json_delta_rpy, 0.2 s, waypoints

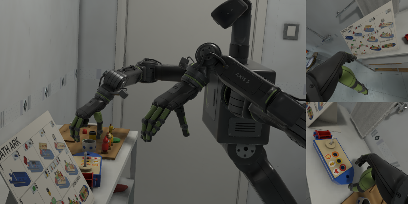R 509 -101 107, 1 -1 -100, 88 47 0, 68, tips 15 6 124, 24 88 125, 6 88 125, -10 40 66, -21 39 60. L 296 401 267, -1 0 -100, -94 -35 0, 96, tips 15 12 123, 21 -106 124, 4 -106 125, -13 -107 122, -28 -104 102. Base. Camera 456 1646 613, -10 -97 -21, -99 8 6

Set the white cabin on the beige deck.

{"right": {"position": {"x": -0.8, "y": -63.9, "z": -1.9}, "rotation": {"roll": 0.4, "pitch": -0.1, "yaw": 5.0}, "grip": 0.71, "thumb": {"thumb_x": 0.1, "thumb_y": -0.7, "thumb_z": 0.0}, "index": {"index_x": 0.0, "index_y": 0.2, "index_z": 0.0}, "middle": {"middle_x": -0.1, "middle_y": 0.5, "middle_z": 0.0}, "ring": {"ring_x": -0.1, "ring_y": 0.3, "ring_z": -0.6}, "little": {"little_x": -0.5, "little_y": 0.5, "little_z": 0.0}}, "left": {"position": {"x": 0.1, "y": 0.1, "z": 0.2}}, "base": {"forward": -0.1, "left": 0.0, "turn_left": 0.0}}
